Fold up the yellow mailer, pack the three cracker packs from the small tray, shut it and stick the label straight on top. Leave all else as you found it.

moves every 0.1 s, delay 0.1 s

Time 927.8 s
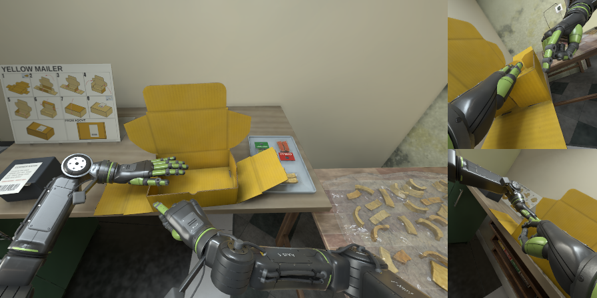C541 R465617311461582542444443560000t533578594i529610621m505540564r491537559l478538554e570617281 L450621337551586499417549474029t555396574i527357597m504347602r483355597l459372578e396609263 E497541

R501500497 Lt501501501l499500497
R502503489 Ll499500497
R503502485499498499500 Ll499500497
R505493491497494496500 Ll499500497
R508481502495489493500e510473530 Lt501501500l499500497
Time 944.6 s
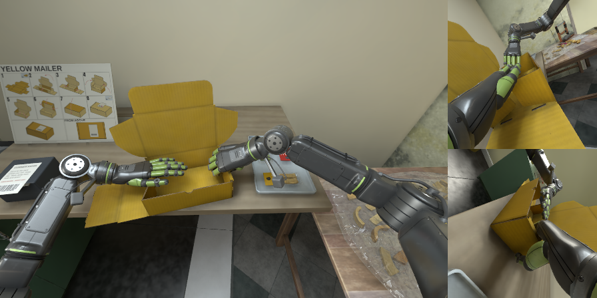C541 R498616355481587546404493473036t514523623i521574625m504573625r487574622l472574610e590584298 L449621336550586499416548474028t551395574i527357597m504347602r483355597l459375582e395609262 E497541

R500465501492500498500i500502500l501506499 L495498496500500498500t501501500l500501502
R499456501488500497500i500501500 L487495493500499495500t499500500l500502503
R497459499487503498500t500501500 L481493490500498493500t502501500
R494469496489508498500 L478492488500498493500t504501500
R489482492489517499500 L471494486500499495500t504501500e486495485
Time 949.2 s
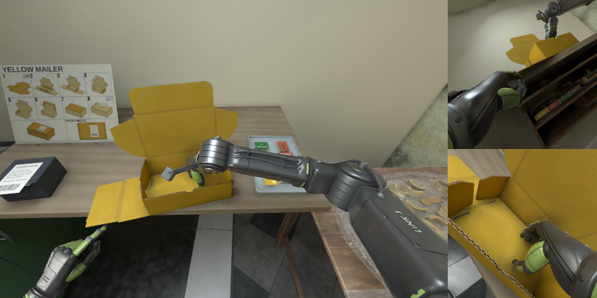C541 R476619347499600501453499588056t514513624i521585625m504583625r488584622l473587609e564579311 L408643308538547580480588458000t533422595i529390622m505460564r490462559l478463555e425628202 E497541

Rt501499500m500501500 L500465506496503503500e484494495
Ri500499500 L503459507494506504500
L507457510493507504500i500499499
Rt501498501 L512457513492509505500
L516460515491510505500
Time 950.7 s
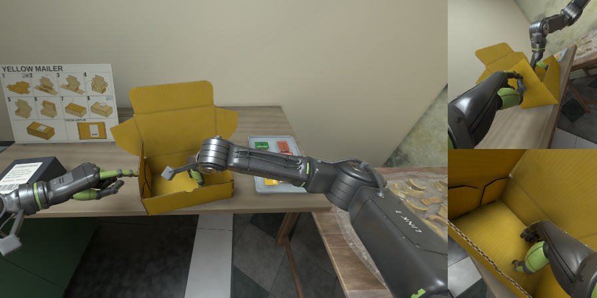C541 R476619347499600501453499588056t514512624i521584625m504583624r488584622l473587609e564579310 L429603325546580538438560450000t533422595i528389621m505460564r490462559l478463555e378601227 E497541

hold
Li500501501
Lt500505506i499501501m500501503
Lt497527523i496502502m500501519r500503512l500501502
L501500500500500500500t491555531i496506503m500478550r499493542l501503524
Lt485576521i495506503m499446555r496459561l498483548
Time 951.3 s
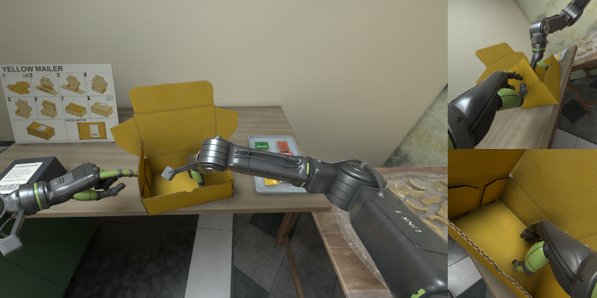C541 R476619347499600501453499588056t514512624i521584625m504583625r488584622l473587609e564579310 L429603325547580538438560450000t532437610i526391622m505462577r490465566l479464557e378601227 E497541

Lt486564506i497505503m499436537r497436547l493444547
Lt490538497i497502501m499456511r499444519l493437524
Li498498500m500480500l497452498
Li498497499r500487498l500483495
Lt499502499i499496498r500492499l500491496
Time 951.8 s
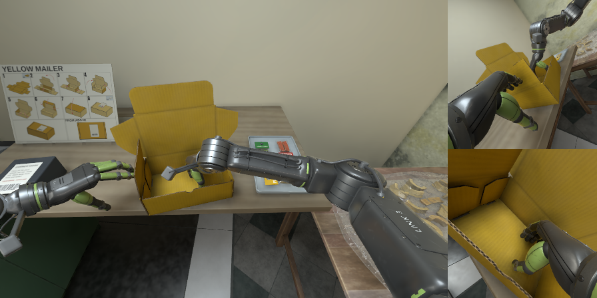C541 R476619347499600501453499588056t514512624i521584625m504583625r488584622l473587609e564579311 L429603325547580538438560450096t515511623i521397625m504395626r488400622l472401605e378601227 E497541

L502499502t500496501i500503501m500504500r500503499l500503501
L508496505502502498500t500484501i501512501m500512500r500511500l500509504
L515492508504503495500i501510500r500511500l500506503
L519490510505504493500t500488500i501509499m500511500r500512500l500507503
L520491510505505493500t500489500i501508499m500512500r500512500l500511502
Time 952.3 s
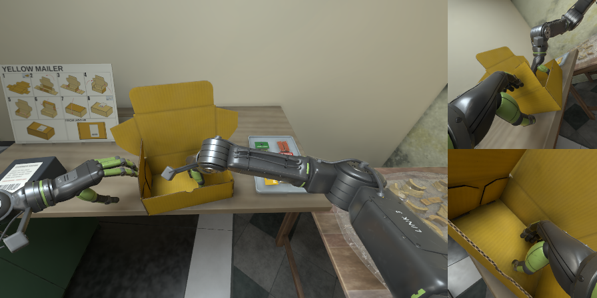C541 R476619347499600501453499588056t514512624i521584625m504583625r488584622l473587609e564579311 L433601327552576540440565454074t515497625i520410626m504405626r488407622l472405607e379603229 E497541

L520495512504507495500t500487500i500511500m500512500r500512500
L519500513502508497500i500505500m500512500r500510500l500507500
L517504514499509502500t500497500i500504500m500505500r500505500l500505500
L514507514497510506500t500498500m500505500r500503500l500504500
L511508514495510510500t500495499i500504500m500502499
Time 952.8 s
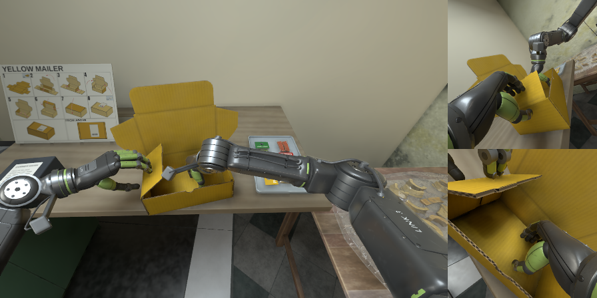C541 R476619347499600501453498588056t514512624i521584625m504583625r488584622l473587609e564579311 L442600333560572534437569465047t515484625i521424625m504421626r488422622l472419609e384608241 E497541

L509508513494510514500t501484497i500509499m500504499
L507507511495508517500t501486498i500508499r500506500l500506500
L507509511497506517500t499493500i500504500m499500500
L507510510499505518500t499497500i500501500
L506511509500504518500m500499500
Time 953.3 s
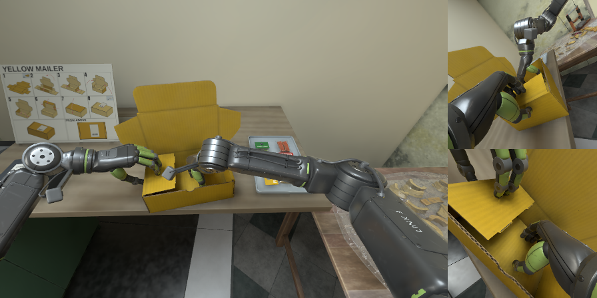C541 R477619347499600501453498588057t513512624i520584625m503584625r488584622l473587609e564579311 L445604338543588519416547472039t516480624i521429625m504424625r488428622l472426609e384600258 E497541

L504512507501503518500t499497500m500499500
L503513506502502518500t499498500i500499500
L501514504504502516500t499500500m500499500
L500515503505501513500i500499500
L499511502504500508500t500502500m500499500
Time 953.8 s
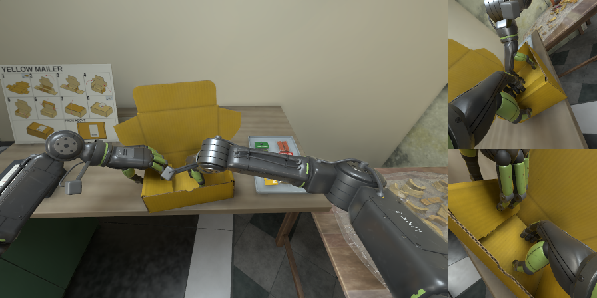C541 R476619347499600501453498588057t513512624i521584625m503584625r488584622l473587609e564579310 L444611341515597521404519478042t515481624i521426625m504423625r488429622l472426609e384595266 E497541

hold
Lt500501500i500499500m500501500r500495500l500495500
hold
hold
hold
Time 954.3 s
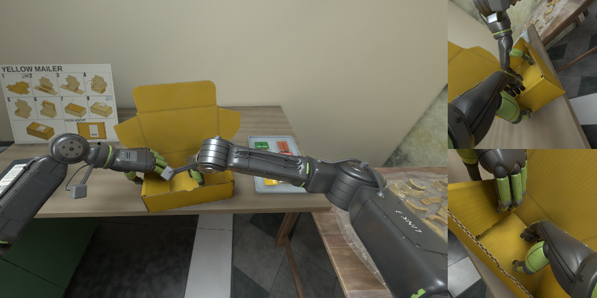C541 R476619347499600501453498588057t513512624i521584625m503584625r488584622l473587609e564579310 L444613341510597524404516478045t515483624i521423625m504423625r488424622l472422609e384595265 E497541

Lr500499500
R500499500500500500500 Li500501501
hold
hold
R502500498i500501500 L501498498i500502500
hold
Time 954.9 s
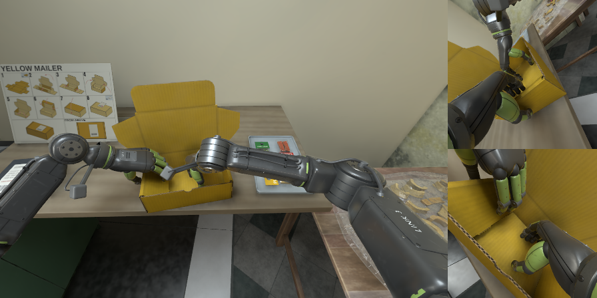C541 R476619347499600501453498588058t515511624i521583625m504584625r488584622l473587609e564579310 L444613341510597524404516478046t515483624i521422626m504423625r488423622l472421609e384595265 E497541

Li500503499
hold
R503504498 Li501504499
R504510497499499499500 L502499498
R505513496498499499500 L503499498
Lt500498500i500503500
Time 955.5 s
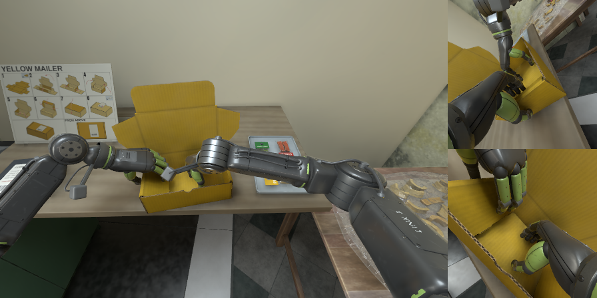C541 R476619347499600501452498588058t516512624i521584625m504585625r488584622l473587609e564579310 L444612341510597524404516478046t515484624i522424625m504423625r488423622l472421609e384595265 E497541

Lt500498500
hold
Lt500498500r500502500l501502500
L500501501500500501500t500499500i499500500m500504500r500505500l501506500
L499504502499501503500r500505500
L497507504498502504500m500504500r500505500l500505500
L496509506498502505500t501492499i500504500m500501500r500502500l500501500
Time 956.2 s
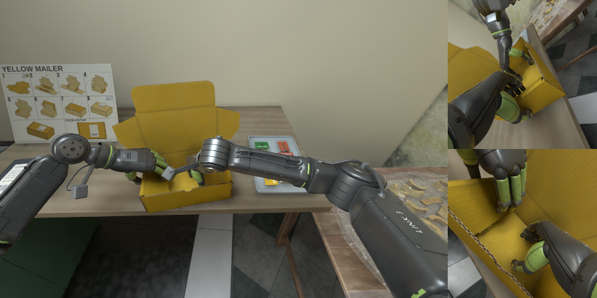C541 R476619347499600501452498588058t516512624i521585625m504586625r488584622l473587609e564579310 L444613341509597523403514478044t515484624i521424625m504426625r488427622l473426609e384595266 E497541

L496510506498501505500
L496511504497500506500t500493499i500504500m500502500r500501500l500501500
L497509502497500505500t500495499i500505499m500503499r500502500l500502500
L499507501498500504500t500494499i500505499r500503500l500503500
L499504500t500494499i500505499m500503500r500503500
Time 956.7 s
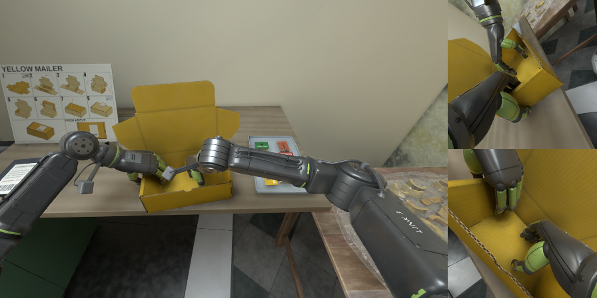C541 R476619347498600501452498588058t516512624i521585625m504586625r488584622l473587609e564579310 L441618343501598519402504480033t515475623i521427625m504428625r488430622l473429609e386594269 E497541

L499501500500500499500t500494499i500505499m500503500
L498499499501500495500t500493499i500505499m500503500r500502499l500501500
L496499499501501494500t501492499i500507500m500504500r500503499l500502500
L496498499502501494500t501492498i500508499
L496498499502501494500t501491498i500509498m500506498l500502500
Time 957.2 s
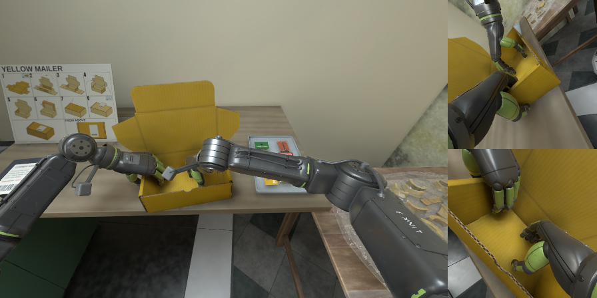C541 R476619347498600501452498588058t516512624i521585625m504586625r488584622l473587609e564579310 L440619343504598519402508481026t515470623i521430625m504430625r488432622l473431609e386595268 E497541

L496497499501501494500t501490498i500511498m500508498r500503499l500503500
L496497499501501494500t501490497i500512497r500504499
L495497499502501494500t501489497i499513497m501508498
L495497499501500495500t501487496i499513496m501509497
L497497499500500499500t501487496i499512497r501504499l500502500
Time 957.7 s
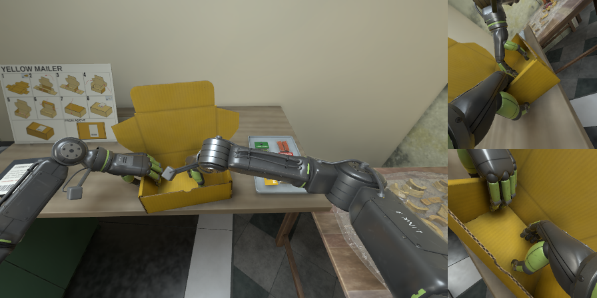C541 R476619347498600501452498588058t516512624i521585625m504586625r488584622l473587609e564579310 L439619343516596521403519484020t516467622i521432625m504433625r487433621l472434609e385597264 E497541

L500497500499499505500t501487496i500512497m500508497
L501497500499498506500t501487496i500512497r500504499l500502500
L500497500500499503500t501486495i500512497m500507498l501503500
Lt501483494i499512497m500508498l500502500
Lt501483493i499512496r500503500
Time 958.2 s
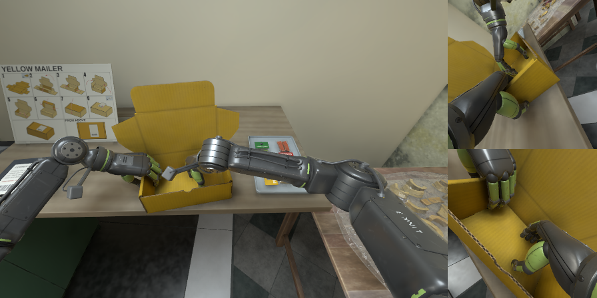C541 R476619347498600501452498588058t516512624i521585625m504586625r488584622l473587609e564579310 L439619343512597520403516482012t516464622i521437624m504437624r488437621l473437609e385596265 E497541

Lt501481493i499512496m500508498l500502500
Lt502480492i499513496m500508497
Lt502479491i499514495m500508496r501503499
L501497500501500498500t502478490i500512496m501508497r500502500l500502500
L501497500501500496500t502477490i500513495
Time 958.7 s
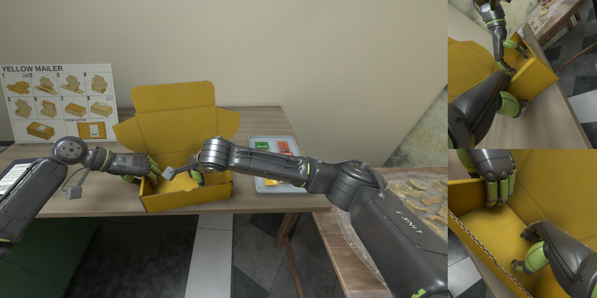C541 R476619347499600501452498588058t516512624i521585625m504586625r488584622l473587609e564579310 L438619343512597520403515482004t516461622i520442624m504441624r488439621l473438609e385596265 E497541

L500497500501501495500t502476489i500514495m501508497l500502499
L500497500501501496500t502474487i499515494m500509496r500503499l500503499
Lt503473487i499516494m500510496
Lt503472486
Lt503471485i498517493m500510495l501503499
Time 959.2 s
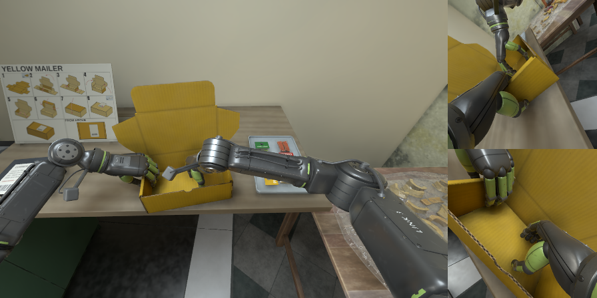C541 R477619347498600501452498588058t516512624i521585625m504586625r488584622l473587609e564579310 L438619343518596521404521484004t516461623i522443625m504442624r487441621l472439609e385597264 E497541

Lt503470484m500510495r501503499
Lt503469484i498518492m500511495
Lt503468483l501502500
L502499500504498504500t503467482i499519491m501511494r500503499
L506500499509496514500t504466481
L507502498514496516500
L506503498516497510500t504464479i499520491m500512494r500504499l500503499
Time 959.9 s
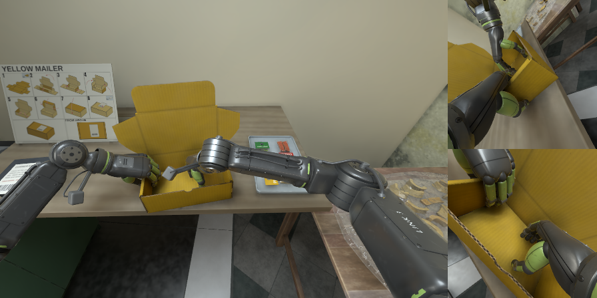C541 R477619347499600501452498588058t516512624i521585625m503586625r488584622l473587609e565579310 L439619343505595529402510483003t516461623i520443624m505443624r488441621l473440609e384596263 E497541

L505505498516499504500
L504508498514500502500
L504509498509501502500
hold
L503509499501501501500
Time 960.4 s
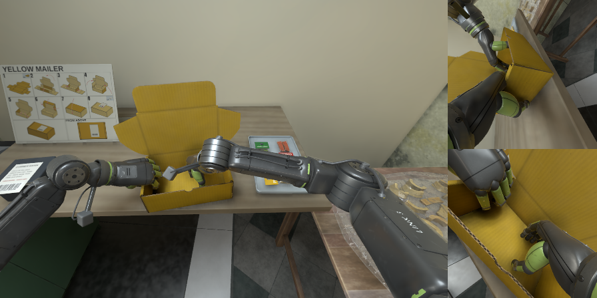C541 R477619347499600501452498588058t515512624i521585625m503586625r488584622l473587609e564579311 L440619343498586551402508483003t517463623i529446624m504444624r488443621l473441609e381597256 E497541

hold
Li491519490r501504499l502500500
L503511499
L503513500
L503514500t505462478i497518491
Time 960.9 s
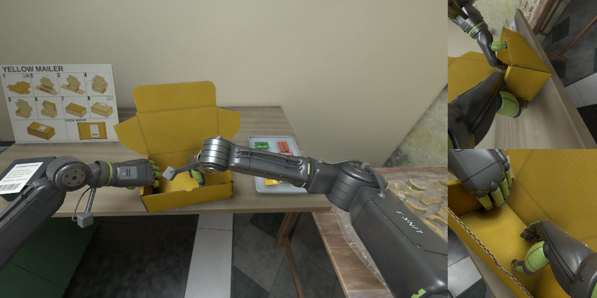C541 R477619347499600501452498588058t515512624i521585625m503586625r488584622l473587609e564579311 L440620343498586551402508483003t515462623i522445624m503444624r488443621l474441609e381598256 E497541

L503516501t506462477m501510495l498500500
L503518501
hold
hold
R505513495498503499500 L504516500499504501500
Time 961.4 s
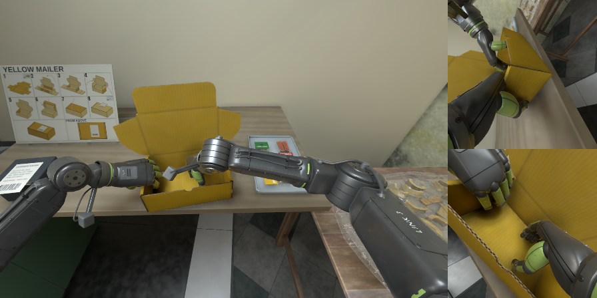C541 R477619347499600501452498588058t515513624i521585625m503587625r488584622l473587609e564579311 L439620344498586552402508483003t516463623i526446624m503444624r488443621l473441609e381598256 E497541

R507513492498506499500 L506515500499507501500
R508513490499507499500 L507513501500509500500i494517492l500501500
R507512490499507499500 L507512501500509500500
R507513489498507499500 L507510501500509501500
R507513490498507499500 L507509500500509501500
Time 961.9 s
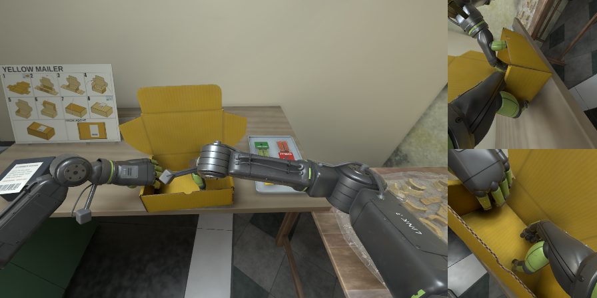C541 R479619344499600501462498593058t515513624i521585625m503587625r488584622l473587609e564580310 L441620344503586551401508493003t516463623i526445624m503444624r488443621l473441609e381598258 E497541

R506512492 L506509500
hold
hold
hold
R503502497 L504504500t502479491i496510496m501505498r500502499l500501500
R503492497 L504498500t499500500i500501500m500501500r500501500l500499500
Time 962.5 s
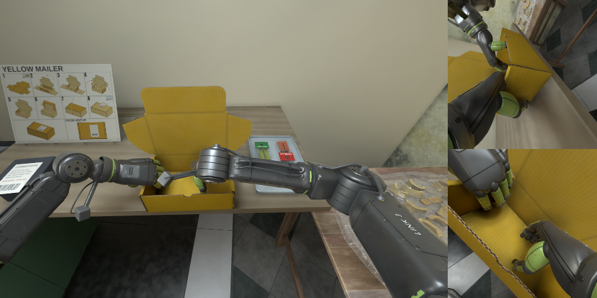C541 R480619342499600501467498594058t515513624i521585625m503587625r488584622l473587609e565581310 L443620344506586551400507499003t516463623i526445624m503444624r488443621l473441609e382598259 E497541

R502487499 L504494500t500502500i501498500m500498500r500498500l500498500
R501485499500500500500t500498500 L503491498t500504500i501496500m499496500r500496500l500496500
R501480496500501500500e498487504 L502493497t500509500i501489500m500489500r500491500l499489500
R503471495500503501500 L501497497500500500500t499524500i499477500m500478500r500484500l499483501
R509462492499506506500 Lt499523501i497476501m501481501r500479501l500480501
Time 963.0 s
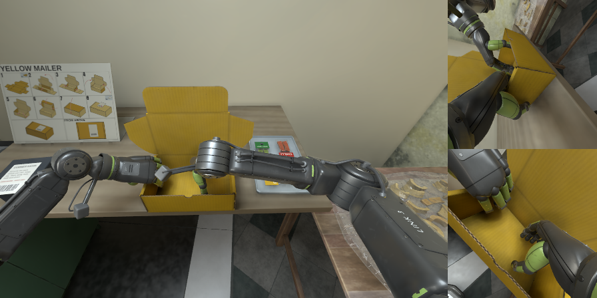C541 R480613340500600500468500595060t515510624i521585625m504585625r488584622l473587609e564577310 L444617343506586551400507500015t516468623i527440624m503438625r488438621l472436609e382597259 E497541

R517459488498507512500 L501498500499500500500t499515501m501485501l500485500
R530464488500504517500 L501487500497500500500i496494500r499490500l501491499
R541472492504499520500 L502475500493500500500i497499500m500496500
R552477497508495525500 L502463500490500500500
R558479500511492528500e590512438 L502456500488500499500
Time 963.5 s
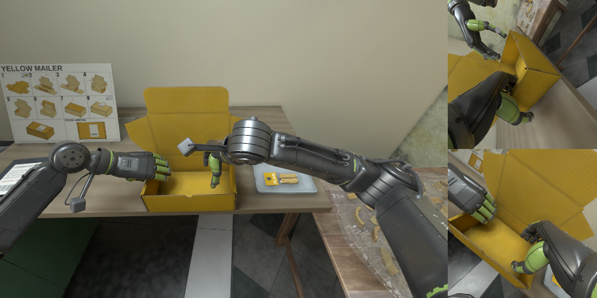C541 R491595335476597502475492596060t515509624i521585625m504585625r488584622l473587609e582576306 L444612343506588546400508499059t515491625i522416625m504416626r487416622l473414609e383595263 E497541

R558477505513491530500e581510426 L503462500488496499500i499500500
R554474510514490530500e560511425 L507473499489492498500
R542477512512492525500e538505443 L509486498492489498500
R529482513509495519500 L509494497494487498500
R518487512507496515500 L509499497495487498500
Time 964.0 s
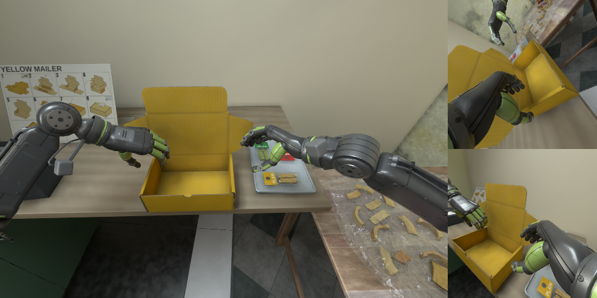C541 R517582339432572513472458586060t515509624i521585625m504585625r488584622l473587609e617581272 L446596343505596529401509488060t515491625i521416625m504416626r487416622l473413609e384587274 E497541

R517487511506496514500 L509498497495487498500
R516486513506496514500e500509492 L511499497494485498500
R512482521508496517500e483537502 L515499496493481497500
R507480527510494520500e465558513 L518499495492478497500
R500478532511493521500 L519502495490475496500
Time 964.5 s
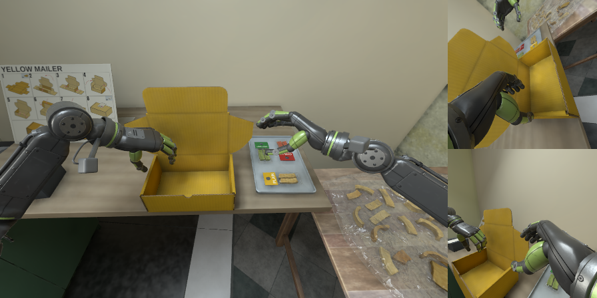C541 R525573347414549515480440578060t515509624i521585625m504585625r488584622l473587609e618585266 L452596341502598519409510459060t515491625i521416625m504416626r487416622l473413609e386587275 E497541

R493476537511493522500 L520505495490471496500
R483479532509495518500 L518513497491469497500
R474486521506497512500 L516523499493469498500
R472491510503498506500 L514533500496469499500
R473495503 L514540501497467500500
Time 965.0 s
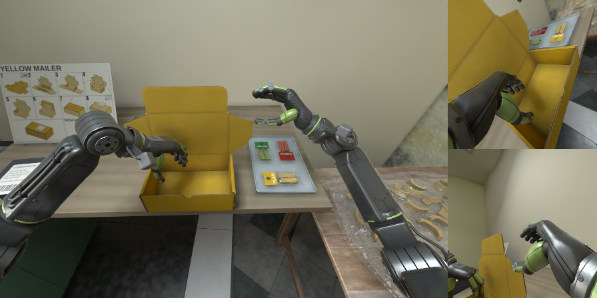C541 R519562363402516510495424565060t515509624i521585625m504585625r488584622l473587609e590607280 L462602339502600503442504418060t515491625i521416625m504416626r487416622l473413609e393591279 E497541

R481498500 L511539501498473501500
R491499499 L507531501499483501500
L503524501499492501500
L501518500
L499512499
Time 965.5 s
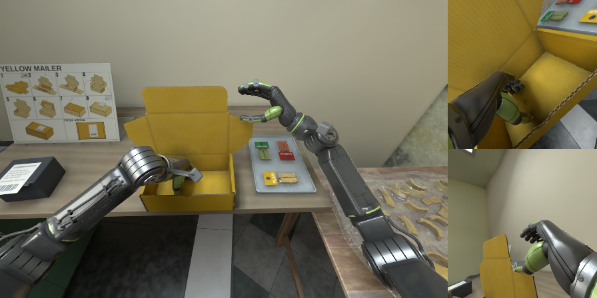C541 R511561365401514510496424565060t515509624i521585625m504585625r488584622l473587609e584608284 L467620340500600500478500402060t515491625i521416625m504416626r487416622l473413609e401601279 E497541

L499511498500500500500
Lt501499500
hold
hold
Lt502497500
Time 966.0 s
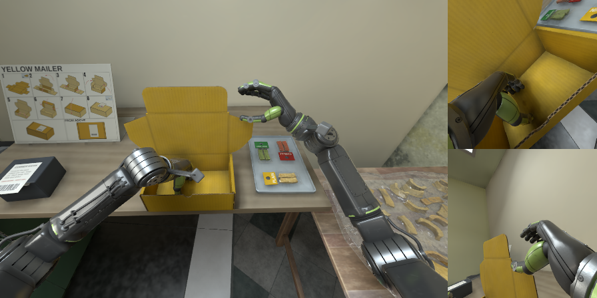C541 R511561365401514510496424565060t515509624i521585625m504585625r488584622l473587609e584608285 L467620341500600500479500402061t514493624i521416625m504416625r487416622l473413609e401601279 E497541

Lt502497501
R499499501 Lt502496501
hold
Lm500499500
R499499500 Lt503496501
hold
R496499500 Lt503496501m501499501
R486499498500501500500
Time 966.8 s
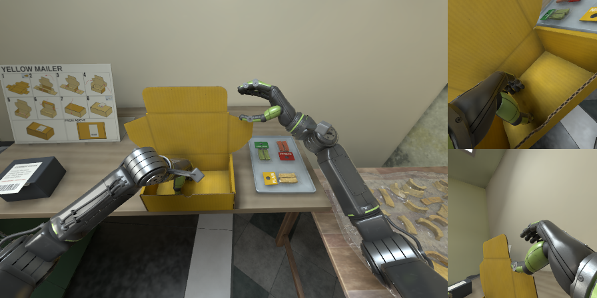C541 R511561366401514510496424565060t515509624i521585625m504585625r488584622l473587609e584608285 L467620341500600500479500402061t514492625i521416625m504416625r487416622l473413609e401601280 E497541

R477499496501502500500e494501502 Lt503495500
R474499495504502500500e490503503
R476500495509501498500 Lt501496500i500502500m500501500
R484500494518501496500 L499511498t501492500i500504500m500502500
R491501492526501494500
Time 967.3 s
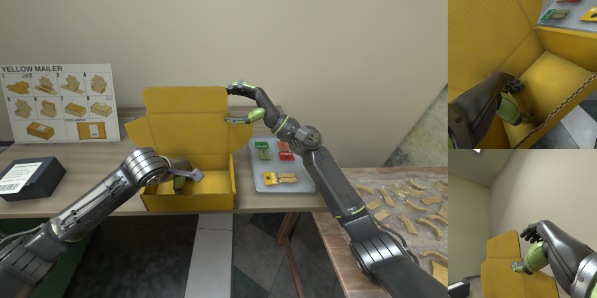C541 R500561364402515513496418557060t515509624i521585625m504585625r488584622l473587609e579609286 L467620341500600500479500402060t515492624i521417625m504416625r487416622l473413609e401601280 E497541

R495502490530501493500 Lt501493500i500501500
R495502489530500493500 Lt501495500i500499500m500501500
R496503487531500493500e485502502 Lt501496500
R496503485531500493500e490501501 Li500498500
R496505483531500493500t498500500i501499500e493501500 Lt501497500
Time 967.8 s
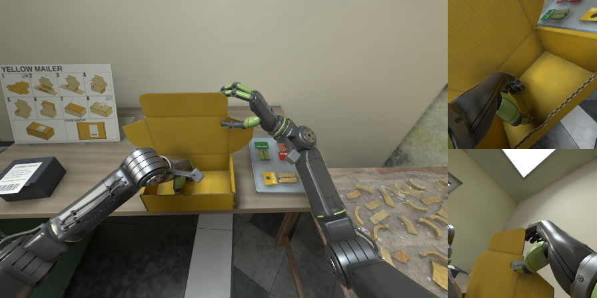C541 R497562358404517523484402506060t518510624i520585625m504585625r488584622l473587609e567614287 L467621341500600500479500402060t514492624i521419625m504416625r487416622l473413609e401601279 E497541

R496507481531500492500t495500500
R495509482532500492500t493499500i502498500
R495511485532500492500t490498500i502497500 Li500499500
R495516491531501492500t489497500 Lt501498501
R496521498527501493500t490495500
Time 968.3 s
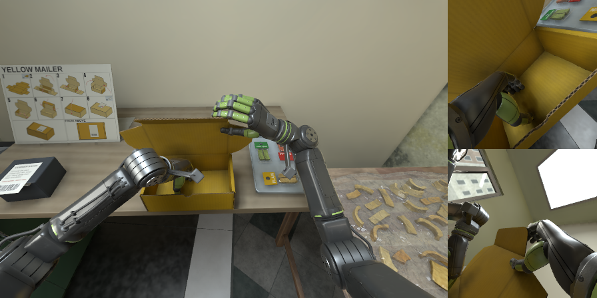C541 R496566349406514532472416454056t519514624i520585625m504585625r488584622l473587609e564615287 L467621341500600500479500402060t514491624i521418625m504416625r487416622l473413609e401601279 E497541

R497529507512500497500t491493500i502498501e502499501
R498534515497500500500t493491499e507500499
R499530517490500501500t494491499i503496501e505501498
R499518513490501501500t496491499i502494500
R501498504496501499500t497492499i501492500
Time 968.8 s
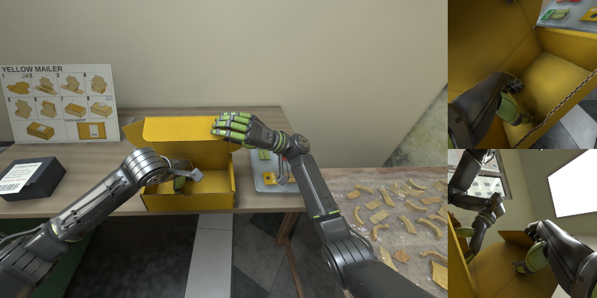C541 R496578353406513533471420447061t511510624i522588626m503586625r488584622l473587609e565614287 L467620341500600500479500402060t514491624i521417625m504416625r487416622l473413609e401601280 E497541

R506481497t499494500
R514472497494500501500t500496500i500494500e507496501 Lt501499500
R522473500484500503500t504502501i500495500 Lm500499500
R528479505475500505500t505505501 Li500499500
R534485508471500507500t504505500
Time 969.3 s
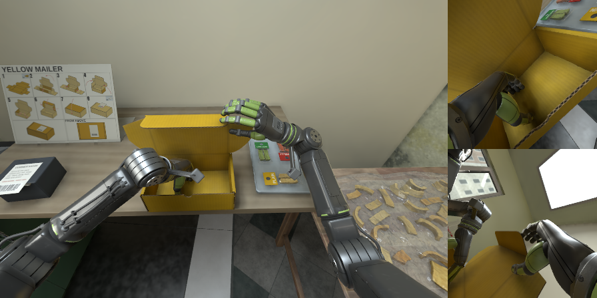C541 R503569353406516531472412461063t512505624i522581626m504585625r488584622l473587609e568614286 L467621341500600500479500402060t514492624i521417625m504417625r487416622l473413609e401601279 E497541

R540491510470500507500i499499500
R542497511471500506500i499503500
R534502513471502504500i499504500e529496489
R522507515470504502500e529494489
R511509516469505500500
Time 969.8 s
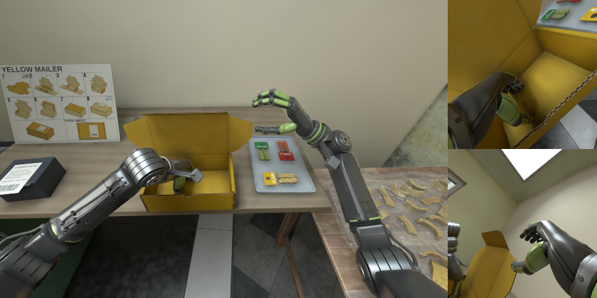C541 R522567359405521523482403514060t515509624i521583626m504585625r488584622l473587609e581612281 L467621341500600500479500402060t514492624i521417625m504416625r487416622l473413609e401601279 E497541

R505511516469505498500
R500512517469505497500
R498513517468505497500
R497513517468505497500
R497513517469506497500e528459510
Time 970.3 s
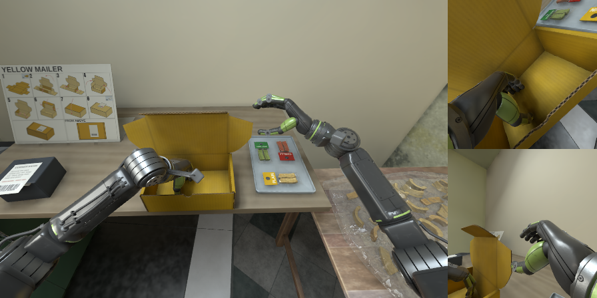C541 R524574367408535516484427567060t515509624i521584626m504585625r488584622l473587609e596604280 L467621341500600500479500402060t514492624i521417625m504416625r487416622l473413609e401601279 E497541

R497513518469506496500e523456513
R498513518468506496500e515458515
R497514518468506497500e506463517
R498513517470506497500
R498511514474505497500
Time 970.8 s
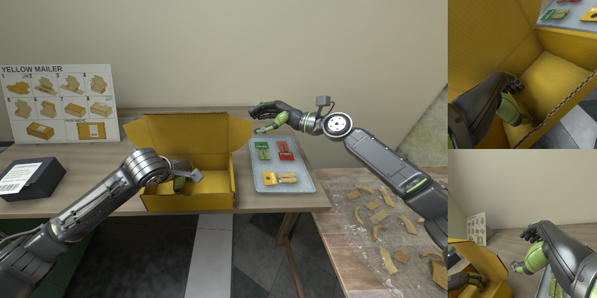C541 R523581376411545502490476597060t515509624i521584626m504585625r488584622l473587609e605583287 L467621341500600500479500402060t514492624i521417625m504416625r487416622l473413609e401601279 E497541

R498508511480504497500
R498504506489502498500
hold
hold
hold
hold
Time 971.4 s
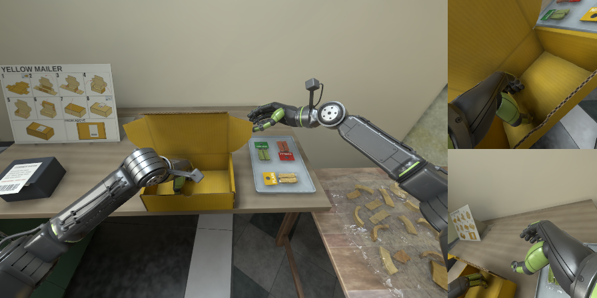C541 R523584380412547495494500600060t515509624i521584626m504585625r488584622l473587609e602576292 L467621341500600500479500402060t514492624i521417625m504416625r487416622l473413609e401601279 E497541

R490503499
R482507497500499500500
R481508493
R486505489
R493501481
